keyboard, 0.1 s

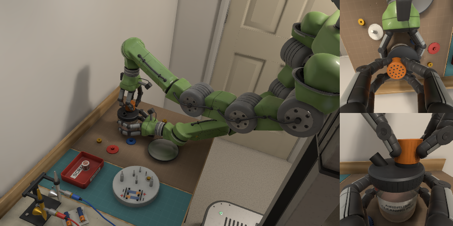R -95 777 946, -92 12 38, 38 0 93, 73, tips 19 -44 147, 18 45 146, -18 46 146, -18 -45 146. L -81 702 960, 0 100 0, -47 0 -88, 17, tips 20 16 145, 18 -17 145, -18 -16 146, -18 16 146. Base. Camera 828, 7 60 80, 99 -12 0

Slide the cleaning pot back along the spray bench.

R> x15 middle 0 0 1 L> e11 x15
